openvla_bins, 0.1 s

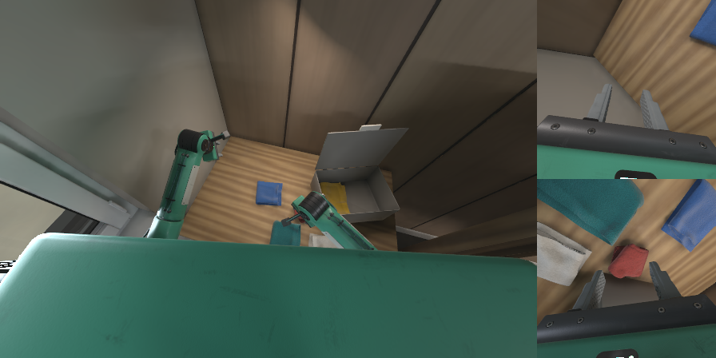R 139 149 750, 0 31 95, -62 -74 24, 64. L -220 -130 784, 11 -5 99, 19 98 3, 42. Base. Head 3 58. Camera 1703, 0 -53 -85

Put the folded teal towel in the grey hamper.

119 136 130 123 127 117 149 128 128 128 128 128 128 97 128 128 128 128 128
